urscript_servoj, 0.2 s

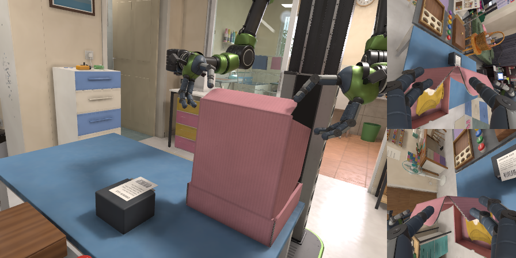R joints 14 13 77 91 -82 68, 647 -148 1093, 52 62 -59, 3 -70 -72, 75, tips 0 -42 145, 12 59 147, -12 42 147. L joints 15 14 77 90 -83 68, 648 150 1093, 51 -62 -59, -4 -70 71, 75, tips 0 42 145, 12 -59 147, -12 -43 147. Torso joints 822. Base. Camera 1237 244 1188, -79 -54 -28, -58 81 8
servoj([0.2513, 0.2314, 1.3519, 1.5822, -1.4364, 1.1894]) # right
rq_move(104) # right
set_thumb([0.000, -0.042, 0.145]) # right
set_index([0.012, 0.059, 0.147]) # right
set_middle([-0.012, 0.042, 0.147]) # right
servoj([0.2549, 0.2388, 1.3474, 1.5743, -1.4468, 1.1908]) # left
rq_move(102) # left
set_thumb([0.000, 0.042, 0.145]) # left
set_index([0.012, -0.059, 0.147]) # left
set_middle([-0.012, -0.043, 0.147]) # left
set_torso([0.822])
set_base([0.000, 0.000, 0.0000])

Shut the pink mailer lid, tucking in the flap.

servoj([0.2228, 0.2229, 1.3686, 1.5446, -1.4344, 1.1455]) # right
rq_move(103) # right
servoj([0.2282, 0.2305, 1.3676, 1.5304, -1.4466, 1.1524]) # left
set_middle([-0.012, -0.042, 0.146]) # left
set_base([0.000, 0.000, -0.0003])
